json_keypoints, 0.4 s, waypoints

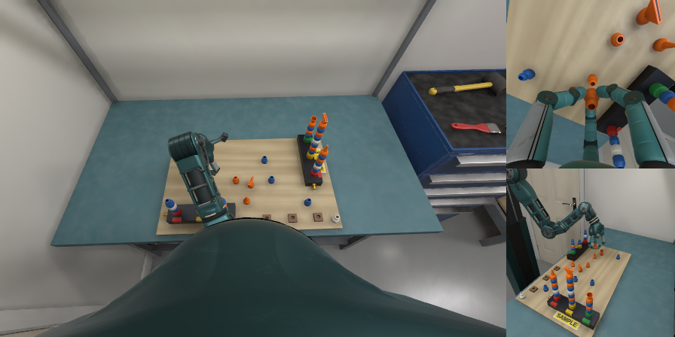R 485 141 107, 2 0 -100, -100 0 -2, 18, tips 0 -16 151, 16 9 151, -15 9 151. Base. Camera 97 -4 750, 51 -3 -86, -5 -100 0
{"arm": {"points": [482.7, 140.9, 227.4, 504.0, 140.8, 107.7, 465.6, 140.7, 107.1], "thumb": [0.0, -16.3, 151.4], "index": [16.2, 9.4, 151.4], "middle": [-15.1, 8.7, 151.3]}, "base": [0.0, 0.0, 0.000]}

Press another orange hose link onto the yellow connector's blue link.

{"arm": {"points": [383.2, 153.4, 265.9, 396.3, 154.5, 146.0, 372.6, 153.0, 145.8], "thumb": [0.0, 5.6, 139.1], "index": [-11.1, -6.5, 132.9], "middle": [12.3, -7.2, 131.9]}, "base": [-0.2, 0.0, 0.000]}
